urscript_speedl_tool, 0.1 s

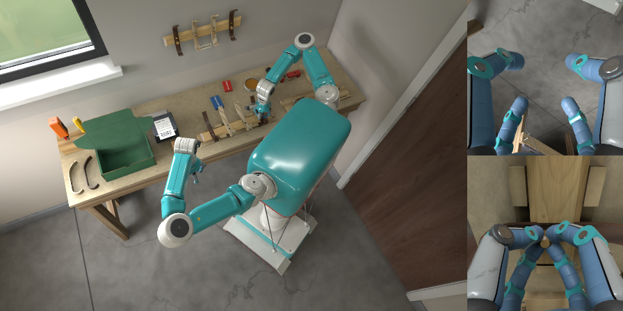R 160 1317 963, -1 100 0, 37 0 93, 8, tips 0 -11 122, 11 0 122, 0 10 121, -10 0 122. L -154 1157 551, 0 100 0, 90 0 44, 56, tips 0 34 123, 35 0 123, 0 -35 123, -34 0 123. Base. Camera 1363, 1 88 48, 100 -1 0

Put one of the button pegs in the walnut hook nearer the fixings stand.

speedl(in_tool([0.000, 0.000, 0.000, 0.00, 0.00, 0.00]), a=5) # right
rq_move(255) # right
set_thumb([0.000, 0.000, 0.000]) # right
set_index([0.000, 0.000, 0.000]) # right
set_middle([0.000, 0.000, 0.000]) # right
set_ring([0.000, 0.000, 0.000]) # right
speedl(in_tool([0.000, 0.000, 0.000, 0.00, 0.00, 0.00]), a=5) # left
rq_move(143) # left
set_thumb([0.000, 0.000, 0.000]) # left
set_index([0.000, 0.000, 0.000]) # left
set_middle([0.000, 0.000, 0.000]) # left
set_ring([0.000, 0.000, 0.000]) # left
set_base([0.000, 0.000, 0.00])
